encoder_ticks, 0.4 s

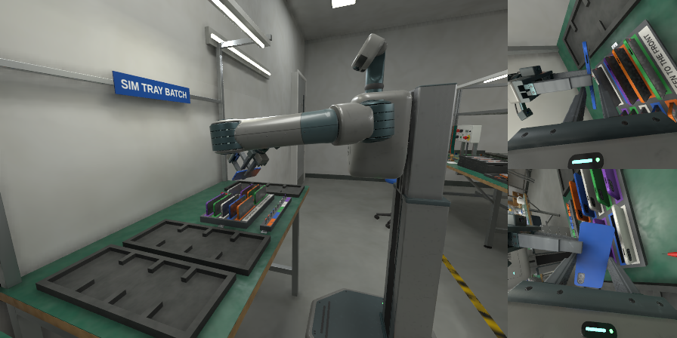R joints 86 18 -94 52 -49 104 -23, 629 -87 948, -62 35 -71, 61 -35 -71, 75. L joints 86 24 -92 123 41 -75 -14, 617 -44 968, 61 -35 -71, -62 34 -71, 30. Torso joints 683. Base. Camera 152 997 1193, 37 -91 -19, -93 -37 -2
3031,2248,984,2636,1486,3229,1785,75,3021,2320,996,3446,2510,1198,1894,30,683,0,0,2048

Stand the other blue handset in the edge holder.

3031,2248,984,2636,1487,3231,1786,64,3015,2319,993,3432,2506,1212,1883,0,683,0,0,2048
